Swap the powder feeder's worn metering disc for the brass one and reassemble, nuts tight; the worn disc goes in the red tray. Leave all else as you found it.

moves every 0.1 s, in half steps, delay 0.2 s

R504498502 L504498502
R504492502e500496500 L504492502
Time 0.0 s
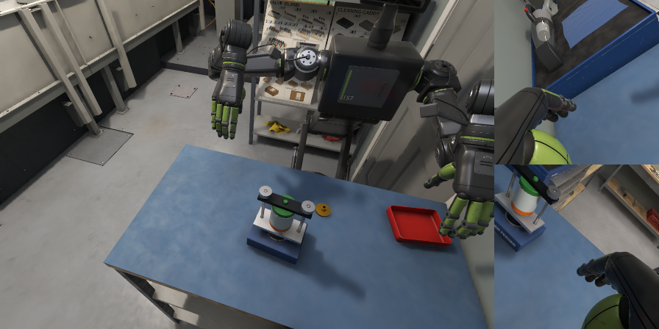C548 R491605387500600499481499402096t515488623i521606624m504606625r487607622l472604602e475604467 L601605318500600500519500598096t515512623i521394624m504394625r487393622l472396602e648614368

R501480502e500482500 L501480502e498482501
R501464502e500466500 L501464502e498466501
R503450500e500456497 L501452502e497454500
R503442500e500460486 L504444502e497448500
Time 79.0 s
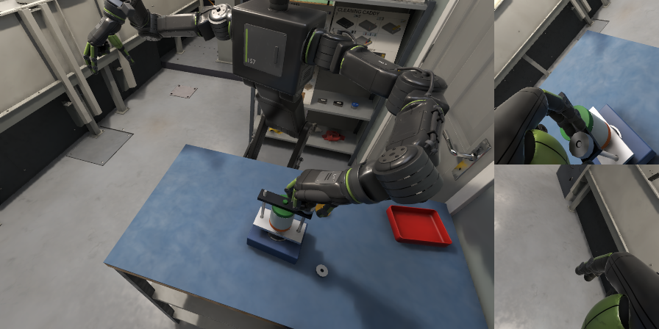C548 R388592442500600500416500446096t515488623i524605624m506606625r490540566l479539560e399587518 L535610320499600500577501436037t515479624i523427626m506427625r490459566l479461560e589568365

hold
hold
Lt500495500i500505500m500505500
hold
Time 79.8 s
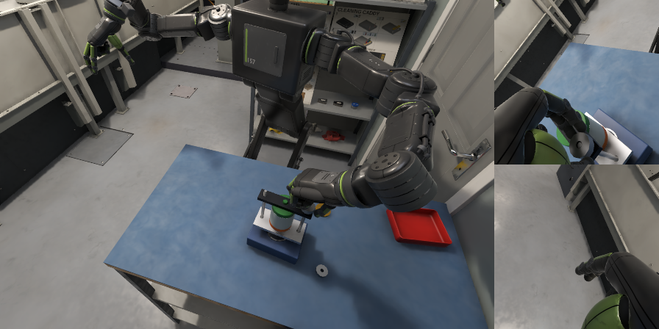C548 R388592442500600500416500446096t515488623i524605624m506606625r490540566l479539560e399587518 L534610320500600500571500430028t515475624i523432626m506432625r490459566l479461560e585568364

L504498502500434500500t505460481i497520492m499518491r500500497l500500497
L504498502500408500500t506459480i497521492m499519491l501500497
L502496503498398501500t506462482r500500497
L501496502498398501500t505466485i498519494m500517493r500500497l501499497e580498544
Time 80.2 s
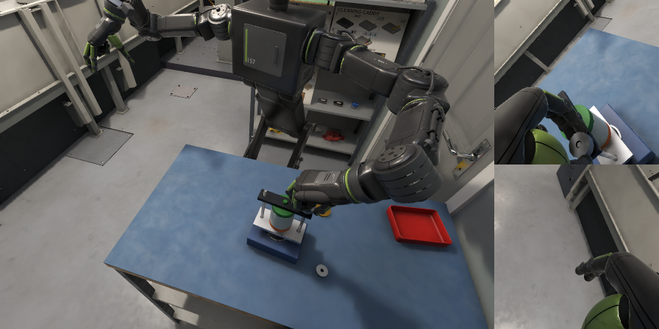C548 R388592442500600500416500446096t515488623i524605624m506606625r490540566l479539560e400587518 L535610320500600500588500453022t514471623i524435625m506435624r490459564l479461558e595568367

L501496502498404501500t505470488i498516495m500515495
L501498502498410501500t504476491i498513496m500511496r500500497l500500498
L500498503500412500500t503483494i497510497m500508497l500500498
L500498503500414500500t502489497i498507498m500505498r500499497l500500498
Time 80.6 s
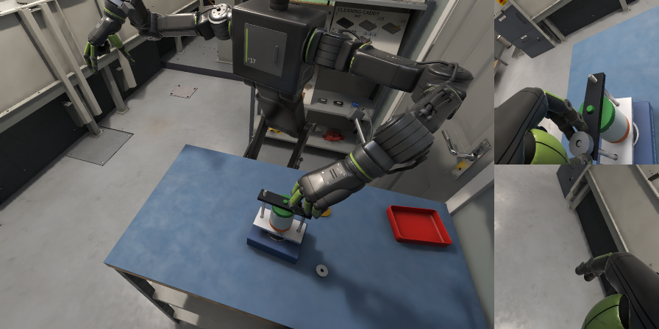C548 R388592442500600500416500446096t515488623i524605624m506606625r490540566l479539560e400587518 L535610320500600500597500525021t514470623i525435625m506434624r490459561l479460555e612568376

L500498500500414500500t502493498i498505499m500504499l500499498
L501498502500412500500t502494499i499504499m500503499r500499498e484480492
L501498502499408498500t502492498i499505499r500499498l500499499
L500498500499402498500t502486496i499508498m500506498l500499499
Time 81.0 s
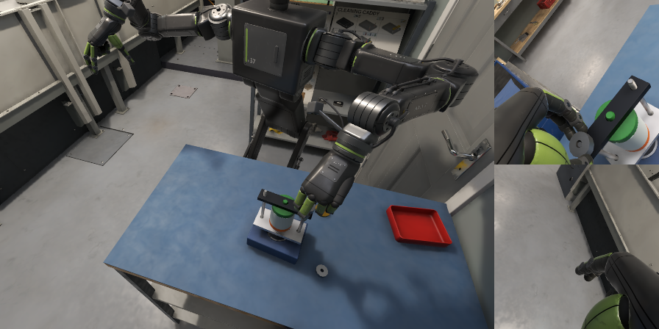C548 R388592442500600500416500446096t515488623i524605624m506606625r490540566l479539560e400587518 L534610320500600500562500579023t515472624i524434625m506434625r490459558l479460552e615568378

L500498500500396500500t502477492i498513496m499510496r499499499l500499500
L500498500500394500500t503474491i498514496m499512496l500499500e417468463
L500498500500394500500
L500496500500392500500t503474491
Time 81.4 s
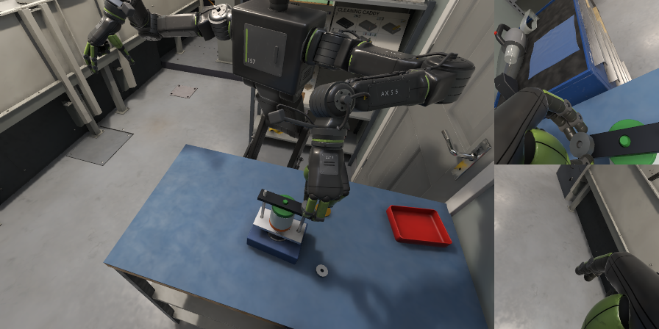C548 R388592442500600500416500446096t515488623i524605624m506606625r490540566l479539560e399587518 L534610320500600500493500600022t516472624i524435625m506435624r490458556l478459551e605563373

L500498500502392499500t503476492i498512497m500509497e399476475
L500498500502392499500t502480494i498509497m500507497r500499499e398462487
L502498499502392499500t502486496i499506498m501504498e401464494
L501498502500420500500t502490498i499504499m501503499
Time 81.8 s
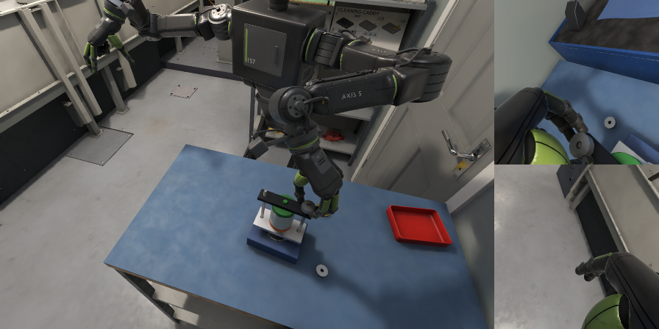C548 R388592442500600500416500446096t515488623i524605624m506606625r490540566l479539560e399587518 L534610320500600500424500565021t515472624i524436625m506436625r490458556l478458551e586557366

L501496502500464500500t502492498i499503499m501502499
L503498500t503494499
L503498500r500500501
Lt503491498i499505499m500504499
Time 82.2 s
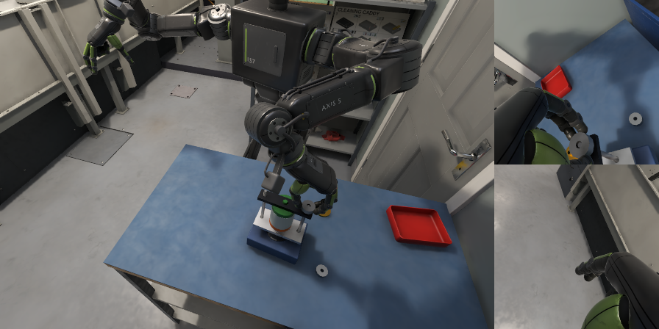C548 R388592442500600500416500446096t515488623i524605624m506606625r490540566l479539560e400587518 L534610320501600500401501514023t514472624i524434625m506434625r490457556l478458551e572553365

L501498502500510500500t501495499i500502500m500502500r500501500e502492503
L502498499500526500500t499500500i500499500m500499500r500500499
L503498500501554502500t499502500i500498500m500497500
L503498500501584502500t499504500i500495500m500495500
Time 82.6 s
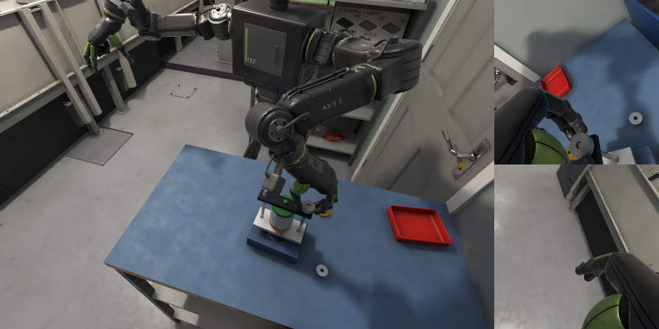C548 R388592442500600500416500446096t515488623i524605624m506606625r490540566l479539560e400587518 L534610320501600500402501520024t515473624i524434626m507434625r490457556l478458551e573552366

L504498502501602502500t500506500i500494500m500494500r500501502l500501502e583496517
L504498502500608500500r500503503
L504500502500608500500t501503500m500498500r500502506l501502506e594516526
L502500503501608502500r500501504l501501503
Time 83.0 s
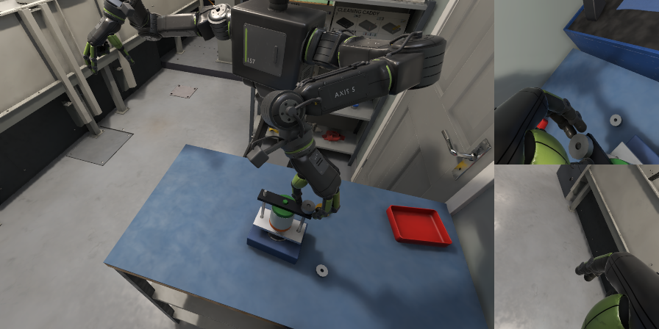C548 R388592442500600500416500446096t515488623i524605624m506606625r490540566l479539560e400587518 L534609320500600500434500575034t514478624i524429626m507428625r490458557l478459552e590552369

L502498503501606502500
L501498502501604502500r500500502l500500502e576538532
L503498500500600503500r500500502
L503498500500590503500r500500502
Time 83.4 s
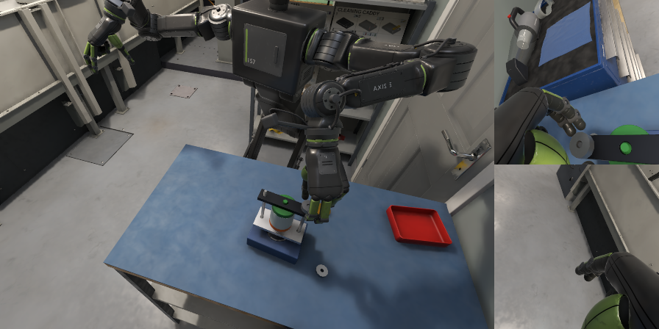C548 R388592442500600500416500446096t515488623i524605624m506606625r490540566l479539560e399587518 L534610320501600500509500600037t515480624i524427625m507427625r490460562l478460556e609559376

L503498500501584502500r500500502l500500502
L503498500501582502500r500500502
L503498500501580502500r500500502
L503498500501582502500l501501501
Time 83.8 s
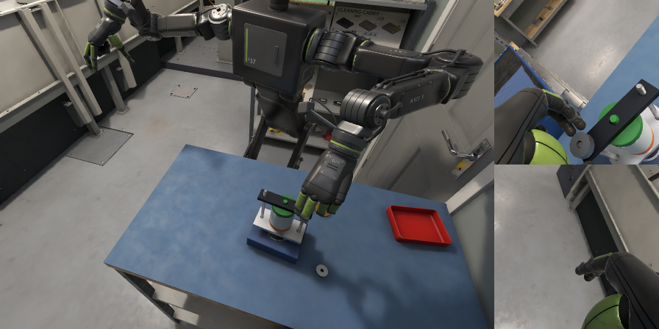C548 R388592442500600500416500446096t515488623i524605624m506606625r490540566l479539560e399587518 L534609320501600500564500577037t515480624i524427625m507427625r490460564l478460558e615563379

L501498502501588502500e466520473
L501498502500592500500
L501500502500598500500
L500498503500606503500
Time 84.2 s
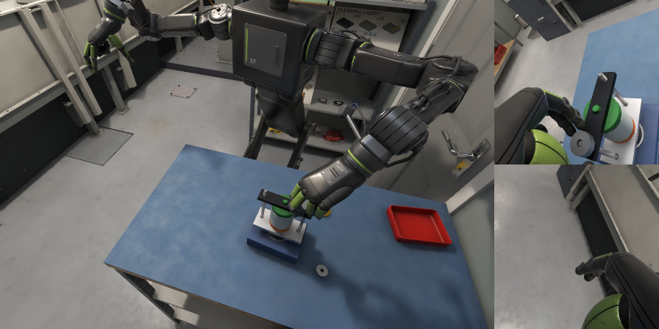C548 R388592442500600500416500446096t515488623i524605624m506606625r490540566l479539560e399587518 L535609320500600500597500525037t515480624i524427625m507427625r490460566l479461560e611567376

L500498503501610502500
L500498503500604500500
L498498504499568498500e413488478
L501496504499526498500
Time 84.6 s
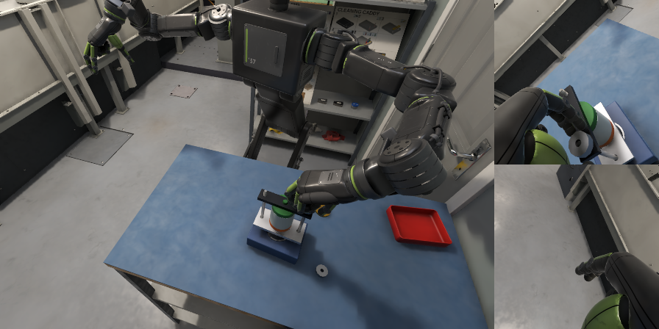C548 R388592442500600500416500446096t515488623i524605624m506606625r490540566l479539560e399587518 L535610320499600500586501450037t515480624i524427625m507427625r490460566l479461560e593568366

L505494504
hold
hold
hold
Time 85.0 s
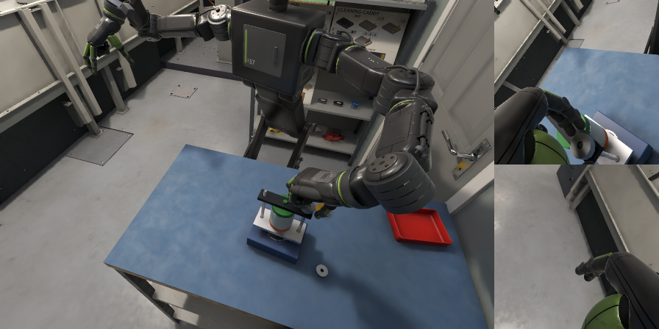C548 R388592442500600500416500446096t515488623i524605624m506606625r490540566l479539560e399587518 L534609320499600500567501426037t515480624i524427625m507427625r490460566l479461560e583567364

Lt500495500i500505500m500505500
hold
L501498502i500505500m500505500
L503498500500496500500t500496500i500504500m500504500
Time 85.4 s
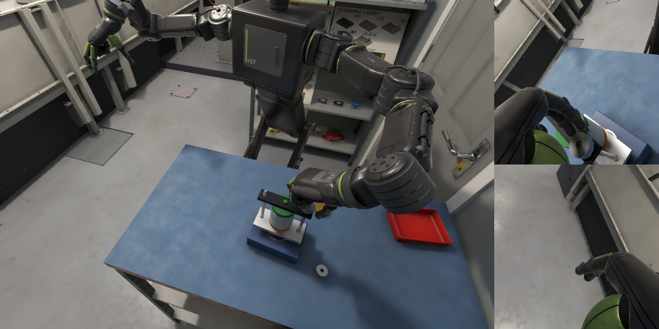C548 R388592442500600500416500446096t515488623i524605624m506606625r490540566l479539560e399587518 L534610320499600500567500426036t515479624i524428625m507428625r490460566l479461560e583567364

L502498503500484500500t500501500i500501500m500501500
L502498503500464500500t501489497i499506498m500506497r500500499l500500499
L504498502499432498500t503474491i498513496m499512495r500500497l500500497
L504498502499406498500t504463484i498519493m499518492l501500497
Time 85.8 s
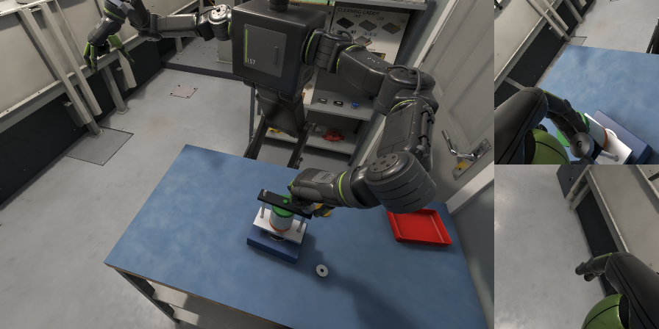C548 R388592442500600500416500446096t515488623i524605624m506606625r490540566l479539560e399587518 L534610320500600500574500432027t515475624i524433626m507433626r490460566l479461560e588567365

L504496502498396501500t505461481i497521492m499519491r500500497e598500541
L501496502500396503500t505463482r500500497l501499497
L501496502498402501500t505466485i497520493m499519492
L501496502498410501500t504470488i498517495m499516494r500500497
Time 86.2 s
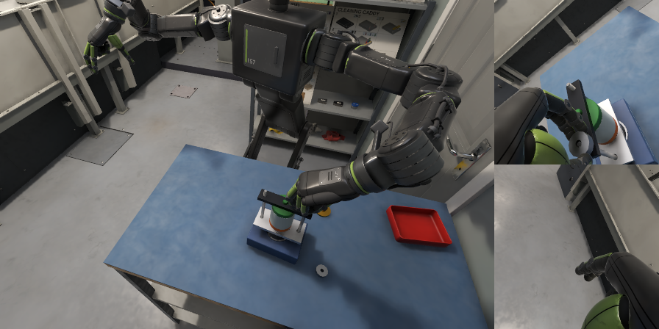C548 R388592442500600500416500446096t515488623i524605624m506606625r490540566l479539560e399587518 L535610320501600500599499485021t515470623i524435625m506435624r490460563l479461557e604567371

L501498502498414501500t503477492i498514496m499513496r500499497l500500498
L501498502500414500500t502483495i497510497m500509497l500500498e518490515
L501498502500416500500t501489497i498507498m500506498r500499497l500500498
L500498500500414500500t501494499i499505499m500504499l500499498
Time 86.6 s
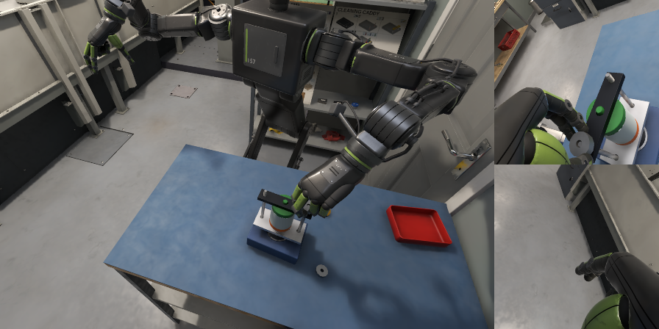C548 R388592442500600500416500446096t515488623i524605624m506606625r490540566l479539560e399587518 L535610320500600500586500552021t515471624i525435625m506435625r490460560l479460554e615568378

L500498500500410500500t501496499i499503499m500503499r500499498
L501498502499406498500r499498499e456470475
L501498502499398498500t501492499i499504499m500504499l500499500
L502498499500392500500t501487497i499507498m500506498
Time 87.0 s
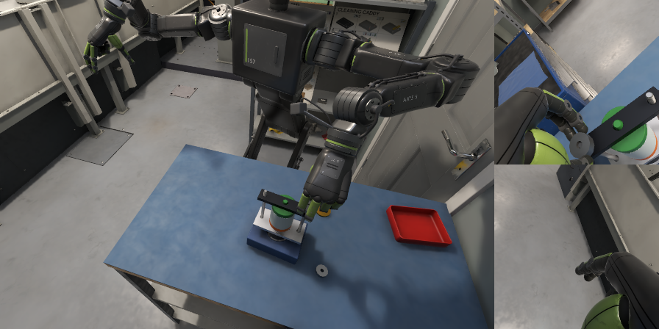C548 R388592442500600500416500446096t515488623i524605624m506606625r490540566l479539560e399587518 L534609320500600500537500593023t515473624i524435625m506435625r490459557l479459552e613565377

L502498499500392500500t502480494i498511497m500510496e409470464
L500498500500392500500t502478493
L500498500499390498500t502480494m500508497
L500498500502390499500t502483495i499508498e399478481
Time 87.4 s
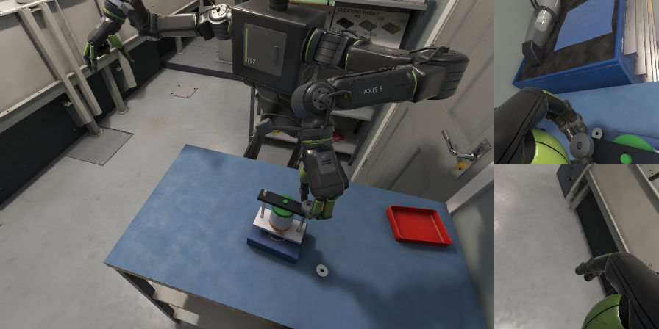C548 R388592442500600500416500446096t515488623i524605624m506606625r490540566l479539560e399587518 L534609320500600500460500592023t515473624i524436625m506436625r490457556l478458552e597558370

L503498500500392500500t503484496m499507498l500500499e401468492
L503496500500412500500t503486496i499507498m499506498
L501496502500454500500t503488497i499506498
Lt503490498i499505499m500505498r500500499
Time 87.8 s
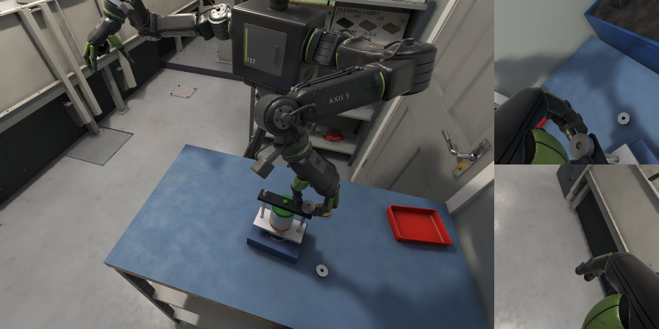C548 R388592442500600500416500446096t515488623i524605624m506606625r490540566l479539560e400587518 L534610320500600500406500534022t514473624i524436625m506435625r490457556l478458551e576553365

Lt503492498i499505499m501504498
hold
L502498499501508502500t501495499i500503499m500502499
L502498499501522502500t500499500i500501500m499500500
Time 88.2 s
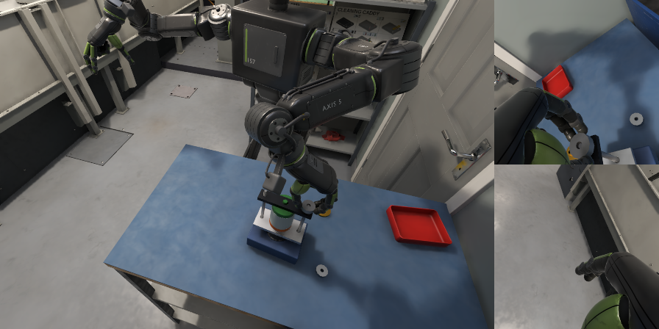C548 R388592442500600500416500446096t515488623i524605624m506606625r490540566l479539560e400587518 L534609320501600500401501514023t515473624i524435625m506435625r490457556l478458551e572553365

L503498500500548500500t500502500i500498500m499498500e532486507
L503498500500580500500t499504500i500496500m500496500
L503498500501600502500t499506500i500492500m500493500r500501502l500501501
L502500503501608502500t500506500i500494500r500503503l501502505e591504521
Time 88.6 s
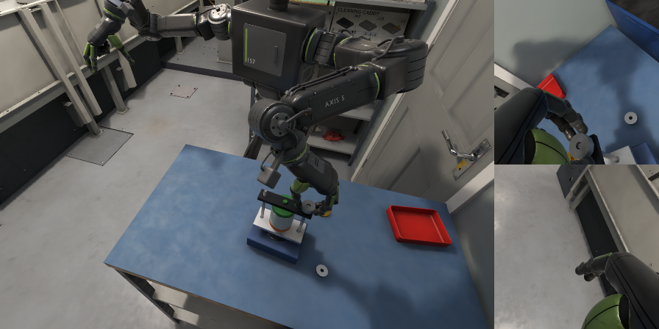C548 R388592442500600500416500446096t515488623i524605624m506606625r490540566l479539560e400587518 L534609320500600500405500532025t515474624i524435626m506434625r490457556l478458551e576552366

L503500505501608502500t500503500m500496500r500502506l501501504
L502498503501608502500t501500500r500501504l501502504
L503498500500608503500m501500500l501501504e592534533
L503500500500606503500r500499504l501501504
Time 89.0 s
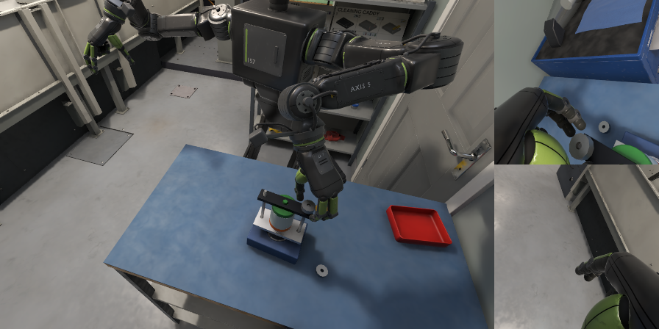C548 R388592443500600500416500446096t515488623i524605624m506606625r490540566l479539560e399587518 L534609320501600501456500590038t515480624i524428626m506427625r490460559l478460554e595553370

L504500502498600501500l500499503
L504498502501592502500l500500502
L503498500501586502500r500500502l500500501
L503498500501582502500
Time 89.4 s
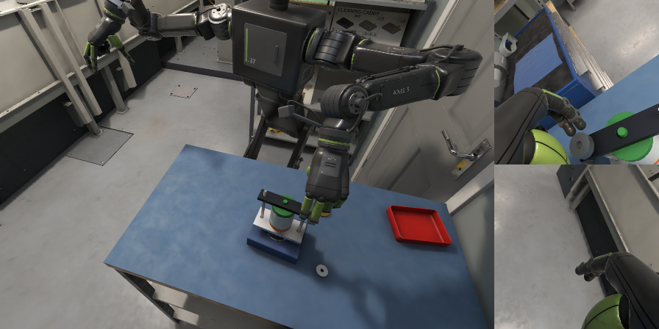C548 R388592442500600500416500446096t515488623i524605624m506606625r490540566l479539560e400587518 L534610320501600500534500594037t515479624i524427626m507427625r490459564l479461558e612561377

L503498500501580502500r500501501
L501498502500580503500
L501498502500586503500e471520476
L501498502500592500500
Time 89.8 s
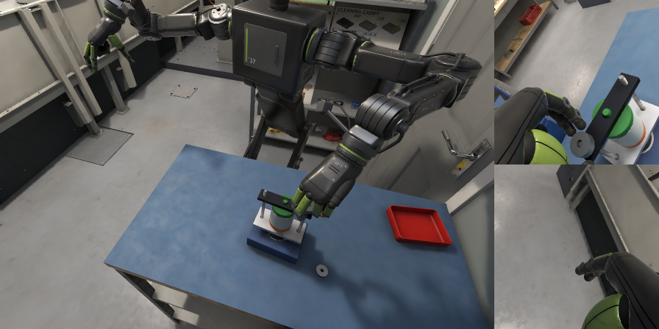C548 R388592442500600500416500446096t515488623i524605624m506606625r490540566l479539560e400587518 L535609320501600500583499556037t515479624i524427626m507427625r490459566l478461559e615565378

L501500502500600500500
L498496501500606500500
L500498503500608500500
L500498503500608500500
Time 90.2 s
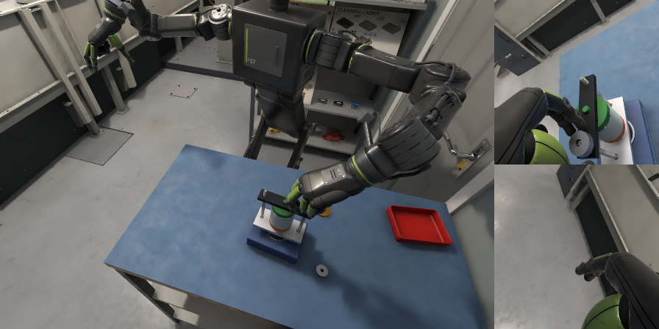C548 R388592442500600500416500446096t515488623i524605624m506606625r490540566l479539560e399587518 L535609320500600500600500491037t515479624i524427626m507427625r490460566l478461559e605568372

L500498503500576500500e404490475
L501496504502532499500
hold
hold
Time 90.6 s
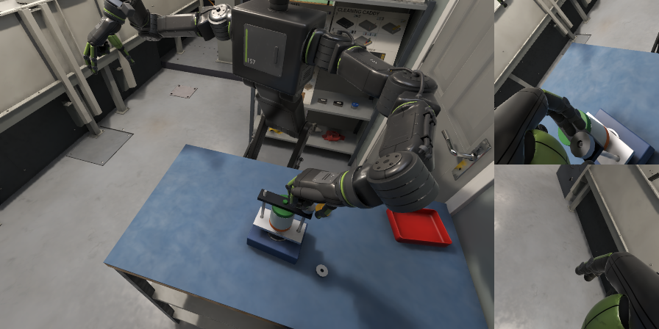C548 R388592442500600500416500446096t515488623i524605624m506606625r490540566l479539560e399587518 L534610320499600500569501427037t515479624i524427626m507427625r490460566l478461559e584567364

L503500500499500498500
L500500500
Lt500495500i500506500m500505500
hold
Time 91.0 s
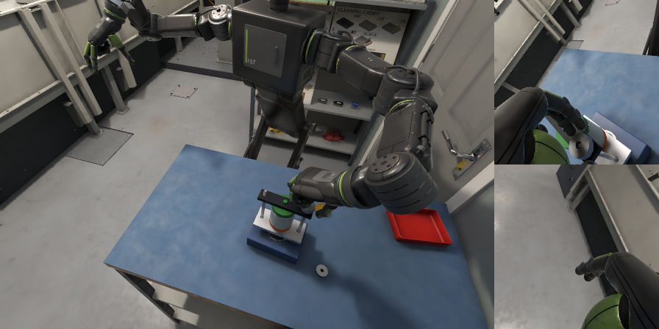C548 R389592443500600500416500446096t515488623i524605624m506606625r490540566l479539560e399587518 L535609320499600501567501425037t515479624i524427626m507427625r490460566l478461559e582567364

Lt500495500i500506500m500505500
Lt500496500i500503500m500504500
L504498502500494500500t500492499i499505499m500504499
L504498502500480500500t502478493i498512496m499510496r500500497l501499498
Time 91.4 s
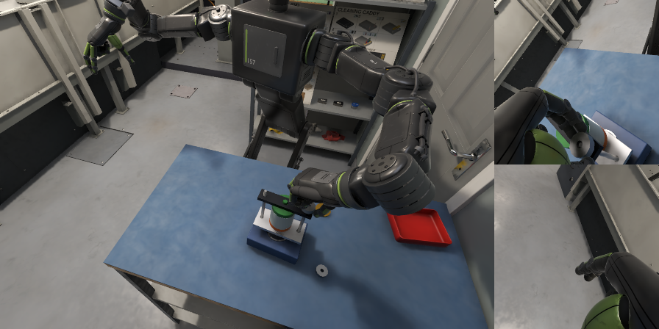C548 R388592442500600500416500446096t515488623i524605624m506606625r490540566l479539560e399587518 L534609320500600501566500425027t515474624i524433626m507432625r490460566l478461559e582567364

L502498503500458500500t503469487i498517494m499515493
L503498500497426500500t504473489i498515495m499513494r500500497l501500497
L502498503497404500500t503475491m500513495r500500497l501500498
L502496503498396501500l500500498e596498542
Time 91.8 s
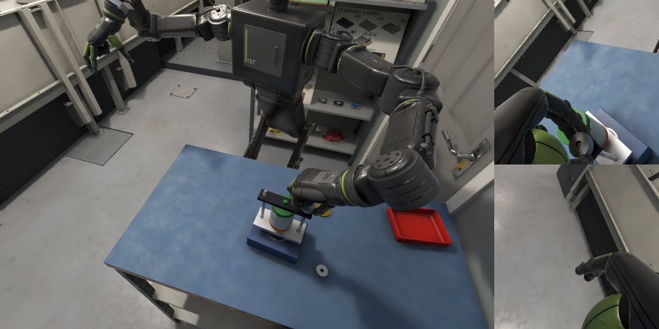C548 R388592442500600500416500446096t515488623i524605624m506606625r490540566l479539560e399587518 L535609320500600501578500437022t515471624i524435625m506434625r490460564l479460558e588567365

L503498500500396503500t503479493i498513496m500512496r500500497l500500498
L503498500500404503500t503483495i498510497m499509497r500500497l500500498
L501498502500410500500t503487496i499508498m499507498l500499498
L500498500500412500500t502491498i499507499m500506499r500499497l500499498
